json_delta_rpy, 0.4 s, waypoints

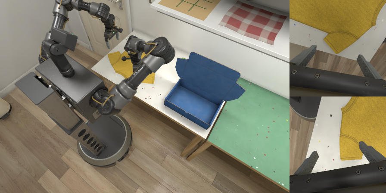R 430 -132 127, 0 0 -100, 77 64 0, 110. L 531 197 163, 0 0 -100, -99 -13 0, 110. Base. Camera -120 -654 1060, 39 33 -86, 62 -78 -1

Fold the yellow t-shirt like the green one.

{"right": {"position": {"x": 0.1, "y": 0.4, "z": 0.0}, "rotation": {"roll": -0.1, "pitch": 0.0, "yaw": 0.0}}, "left": {"position": {"x": -0.6, "y": 0.9, "z": -0.9}, "rotation": {"roll": -0.6, "pitch": 0.3, "yaw": 0.4}}, "base": {"forward": 13.1, "left": -0.7, "turn_left": -6.5}}
